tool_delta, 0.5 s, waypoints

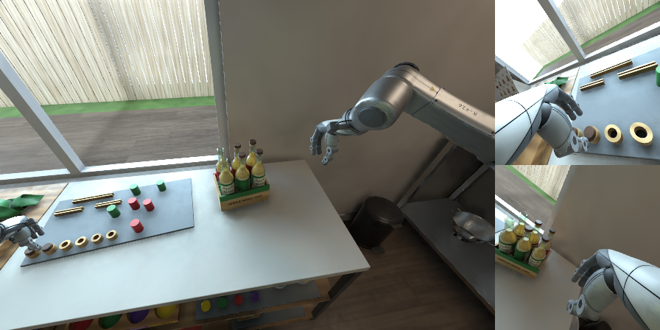R 226 355 463, 0 100 0, -17 0 99, 35, tips 14 25 134, 26 76 136, 7 77 135, -11 44 71. L -705 604 319, -2 100 2, 68 3 -74, 42, tips 14 -22 134, 26 -80 135, 7 -80 135, -11 -43 71. Base. Camera 1487, 0 65 76, 100 0 0

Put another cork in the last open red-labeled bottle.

R499500500500500500501t500500500m500501500r500500500 L499499508501499500501t500500500r500500500 B500499500
